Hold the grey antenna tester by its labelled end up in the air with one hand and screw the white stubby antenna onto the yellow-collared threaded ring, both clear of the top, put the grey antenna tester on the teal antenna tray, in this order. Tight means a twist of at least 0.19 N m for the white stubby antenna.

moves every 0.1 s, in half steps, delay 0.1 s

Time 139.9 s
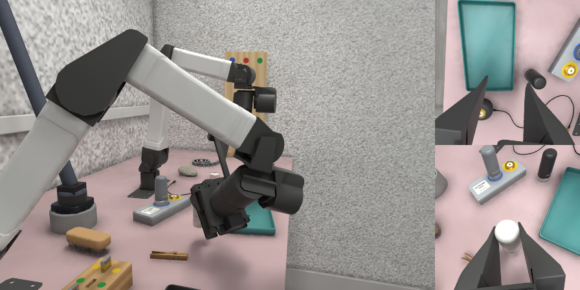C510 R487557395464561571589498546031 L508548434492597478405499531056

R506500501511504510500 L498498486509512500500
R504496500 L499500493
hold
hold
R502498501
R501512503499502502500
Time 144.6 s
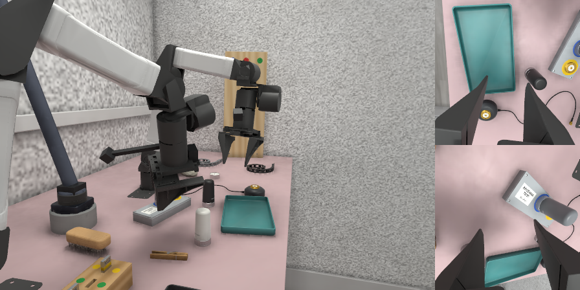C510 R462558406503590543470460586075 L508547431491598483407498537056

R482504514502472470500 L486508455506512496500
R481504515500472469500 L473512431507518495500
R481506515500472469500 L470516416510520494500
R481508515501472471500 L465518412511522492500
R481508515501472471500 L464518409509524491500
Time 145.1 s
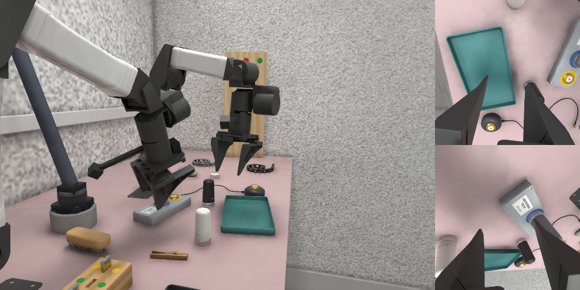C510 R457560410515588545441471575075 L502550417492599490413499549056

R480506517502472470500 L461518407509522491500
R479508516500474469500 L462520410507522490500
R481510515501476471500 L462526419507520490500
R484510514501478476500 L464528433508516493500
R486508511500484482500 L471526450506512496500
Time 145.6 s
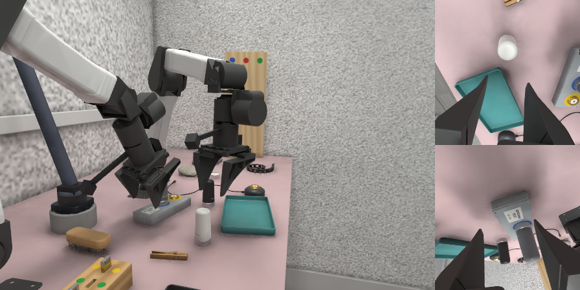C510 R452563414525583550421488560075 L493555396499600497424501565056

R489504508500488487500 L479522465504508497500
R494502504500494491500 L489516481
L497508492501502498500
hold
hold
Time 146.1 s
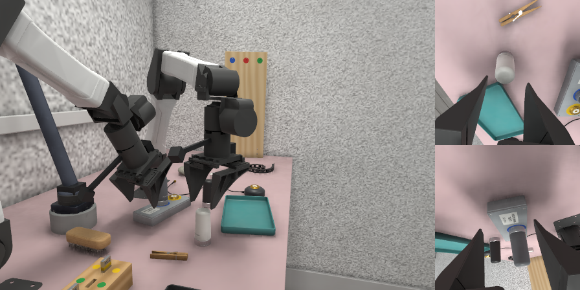C510 R451564415528582551416494555075 L489558390500600499427501568056

R504512511 L501516494
R506526521504500497500 L502528492500500500500
R508544524 L501540494498500499500
R507554517501500498500 L499542497
R505548512 L499534497
R504534506 L501522498
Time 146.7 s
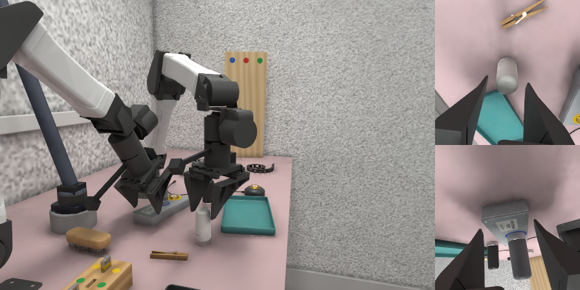C510 R452571420529580552416494554075 L489565389500600498427501568056

R503518504
hold
hold
R501506498498500499460 L498506499500500500460
R501506498498500499460 L498506499500500500460
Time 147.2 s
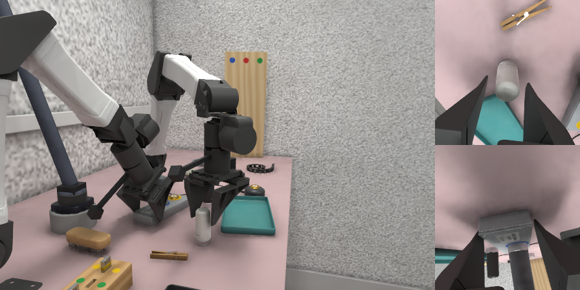C510 R453574421529580553416494554075 L489567389501600498427502568056

R498506499500500500460 L500504500502498501460
R499506497500500500490 L500502500500498500468
R498506499498500499490 L498502499500500500500
R501506498498500499490 L496502498
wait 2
R500500500 L501500498
R505478507504500497500 L501488498
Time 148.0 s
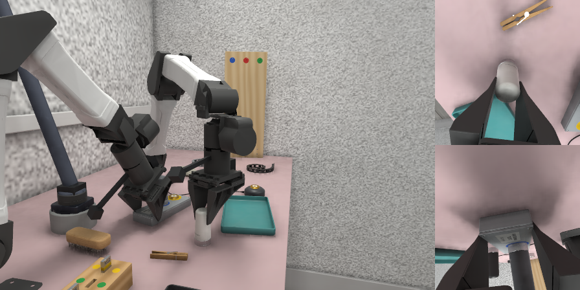C510 R453574421529580553416494554064 L489567389500600498427502568032

R507450512509502495500 L498474495498500499500
R498428499510508494500 L501460489495500497500
R494412484511518492500 L505450489491500496500
R502414474513528491500 L506436483486500493500
R512428470512536493500 L503428479483502489500
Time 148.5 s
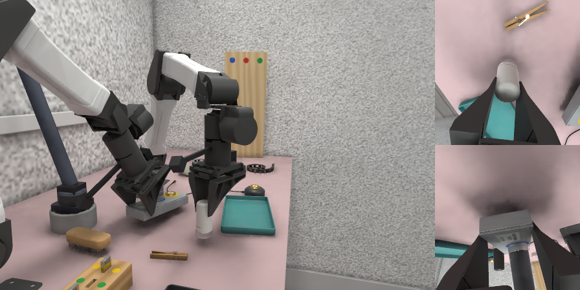C510 R450567414532582547421496561064 L490561388502600495427504568032

R528446480514540494500 L507426481481500489500
R538458496516540494500 L503426484482500491500
R552464517519540494500 L500428487484500492500
R563466531518540491500 L499428488485500490500
R568466547519540489500 L497428492483500489500
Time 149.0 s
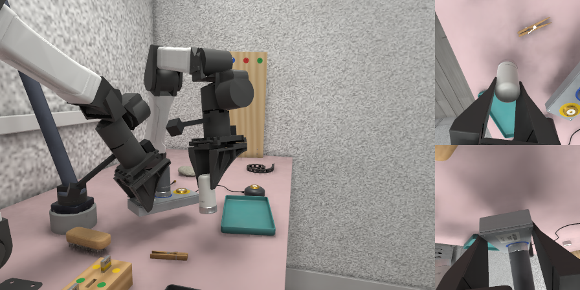C510 R455562407545582535444495583064 L491545384509598483428519566032

R571466555520540487500 L495426493482500491500
R573468560518540486500 L495426497482500491500
R571468559516540486500 L493426501482498491500
R565470558514540485500 L489428508485498490500
R558470555512540484500 L489430513485496490500
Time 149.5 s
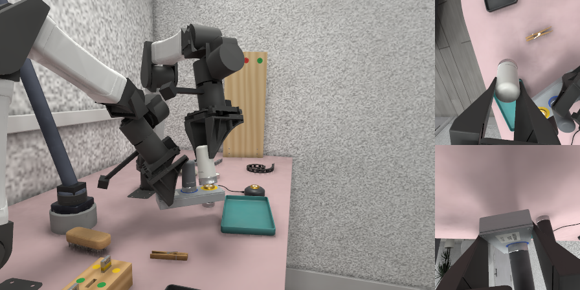C510 R468562416557579522473492596064 L490530384516594471429531563032

R555470547509542482500 L494436522485492490500
R548470539507540481500 L498440530486490491500
R539468530506540478500 L499448539490488493500
R534466521504538478500 L508456546493484492500
R531462513503536475500 L517470553495482493500
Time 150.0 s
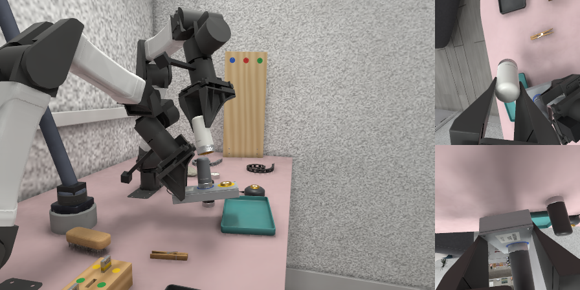C510 R476561422567574501504495600064 L489517391525590465427541554032

R530458503502536472500 L523482553496480494500
R526454493500536469500 L526496553498478495500
R525448485498534468500 L527504549501480494500
R523446485498528468500 L527512544502482496500
R521444484498522468500 L525514535504484497500
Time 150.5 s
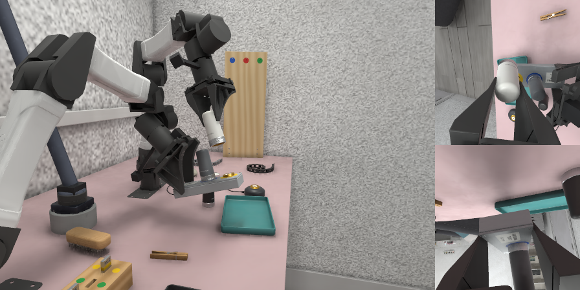C510 R478557420574564478532496595064 L495517404533590471421544543032

R520450485499516470500 L519514525503488499500
R519454489499512475500 L514508516
R516462494 L509502509499496497500
hold
hold
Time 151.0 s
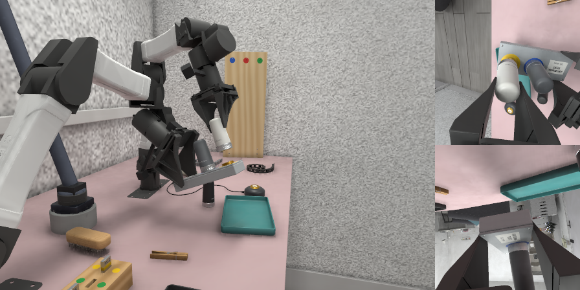C510 R479552417577556468541495591064 L498521409535591476418541539032

hold
L503508499
L503522499499498497500
L505524498
L511512496
L507502495497500496500
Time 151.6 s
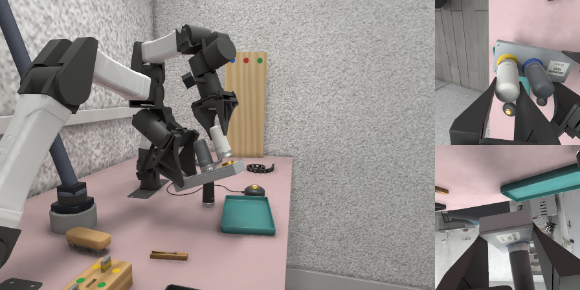C510 R479552417577556468541494591064 L498525409535591478417541539032

hold
hold
L508500497499498497500
L511508496
L512512497
L509510495499500497500
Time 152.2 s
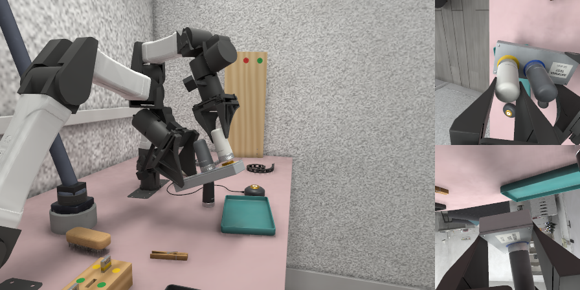C510 R479552417577556468541494591064 L499527409535591478417541538032

hold
hold
L509502495515542487500
L509504495531584477500
L510504494541606471500
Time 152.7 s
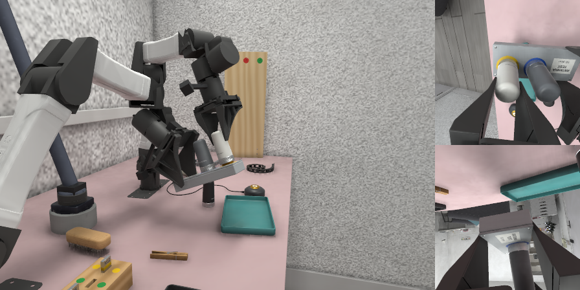C510 R479553417577556469541495591064 L499528409535591478428541555032

L510504494544610470500
L512502495543608472500
L510502494542608469500
L507500495542608469500
L506498496542608469500
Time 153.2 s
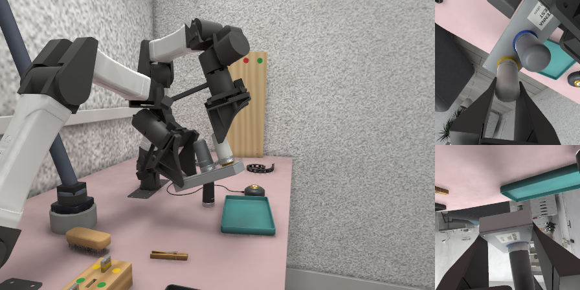C510 R479553417577556469541494591064 L499528409535591477515518597032

L504496495544610470500
L504496497544610470500
L503494499544610470500
L503494499544608470500
L502494501544608470500
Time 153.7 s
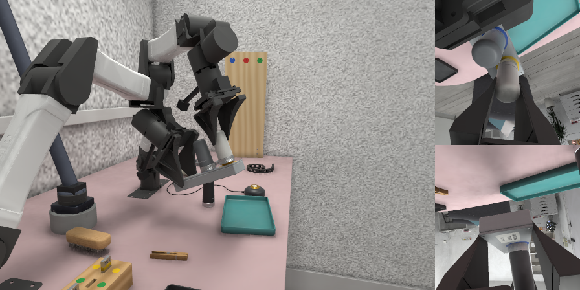C510 R479552417577555468542493591064 L499528408534591477588478543032

L501494503544610468500
L500494504544610468500
L500492504541602471500
L501494503526564479500
L504494502511528487500
